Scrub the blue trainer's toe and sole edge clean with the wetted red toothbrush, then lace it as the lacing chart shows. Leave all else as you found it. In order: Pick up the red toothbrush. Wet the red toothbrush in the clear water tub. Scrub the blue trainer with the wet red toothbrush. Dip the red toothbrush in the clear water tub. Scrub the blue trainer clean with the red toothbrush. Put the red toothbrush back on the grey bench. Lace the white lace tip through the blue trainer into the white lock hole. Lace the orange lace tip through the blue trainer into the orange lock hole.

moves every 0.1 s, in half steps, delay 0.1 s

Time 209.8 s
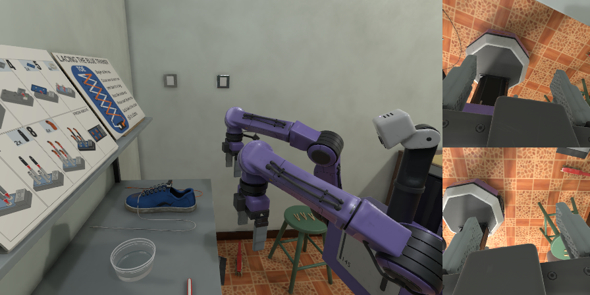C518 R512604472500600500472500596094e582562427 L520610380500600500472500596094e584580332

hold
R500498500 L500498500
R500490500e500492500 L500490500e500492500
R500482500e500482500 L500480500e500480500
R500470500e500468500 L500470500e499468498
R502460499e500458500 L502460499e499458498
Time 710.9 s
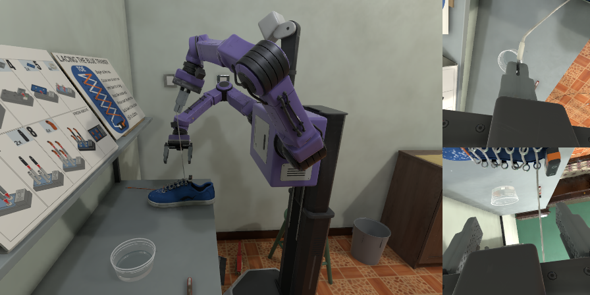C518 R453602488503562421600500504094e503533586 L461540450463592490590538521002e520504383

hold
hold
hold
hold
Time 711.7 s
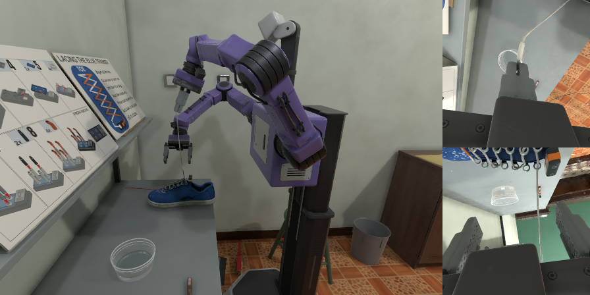C518 R452602488503562421600500504094e503533586 L461540450463592490590538521002e520504383

R443518506506494501500 L494610492508490480500e462542478
R445518505507494500500 L490656485511486470500e450560472
R465512503 L487668485512484469500e450566475
L491668484512484469500e451570476
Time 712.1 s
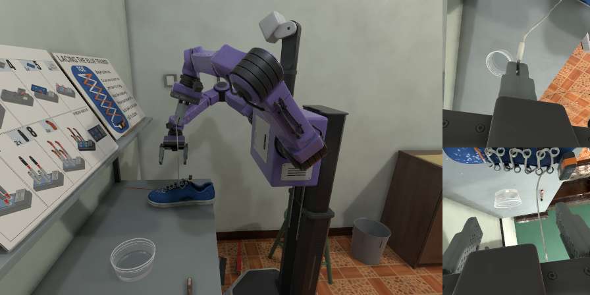C518 R446604489505564423600500507094e499534583 L460554449472596491592529526002e515509380

L498662487512484472500e453572479
L500652483511478475500e460570479
R502500499 L499642474511470477500e469564478
L499624464510458483500e483554473
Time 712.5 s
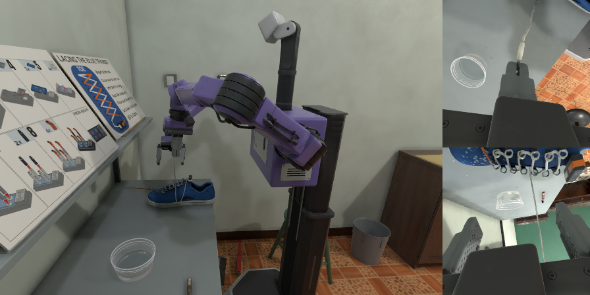C518 R445605489506564424600500507094e498534582 L459582446490599496592510537002e507521377

L502606454506448488500e497542468
L508586445505438494500
L513574439502430496500
L517564441502424499500
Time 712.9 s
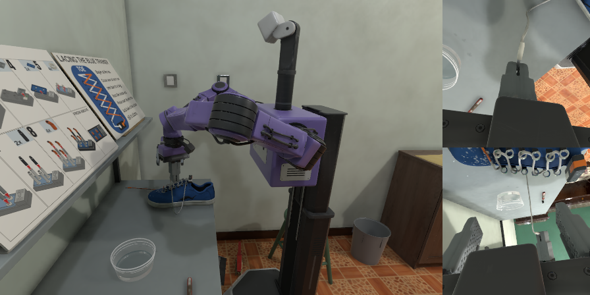C518 R444605489506564424600500507094e498534582 L459602439499600500578501562002e506529372

L520560446500420500500e524504468
L527556459500420500500e520502476
L536554474500420500500e514500485
L546550492500420500500e509492496
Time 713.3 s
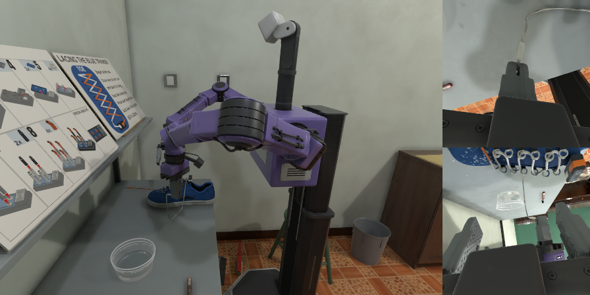C518 R445605489506564424600500507094e498534582 L462613430500600500542500591002e510530366

L553546506500420500500e503486505
L559546517500420500500e498482514
L562546522500420500500e494480522
L562546522500418500500e490480527
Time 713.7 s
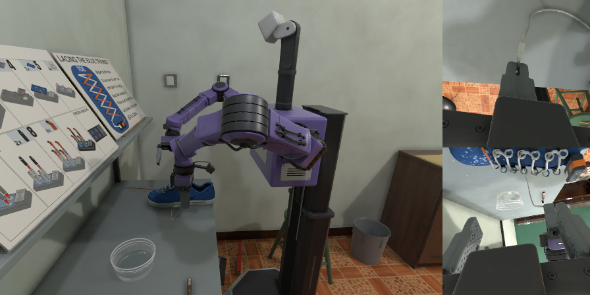C518 R445605489506564424600500507094e498534582 L471621430500600500496500600002e510529366

L562544525500418500500e486480532
L556544526502418499500
L546546533502420499500
L527548545503420498500e463496558
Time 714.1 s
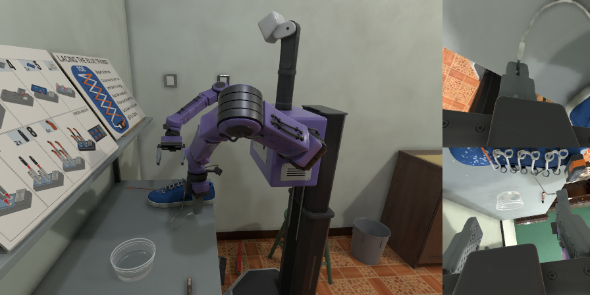C518 R445605489506564424600500507094e498534582 L481629434500600500451500587002e508525372

L508550556505420497500
L487552568506420495500
L475550575509420496500
L473546579508428497500e460512592
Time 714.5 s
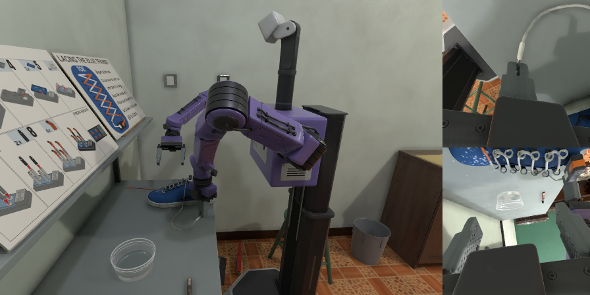C518 R445605489506564424600500507094e498534582 L484638443501600502416500555002e501525383

L476540576509438499500e471500604
L485530572504452499500e483488610
L492520565503466500500e493484601
L497510544501480502500e500488569
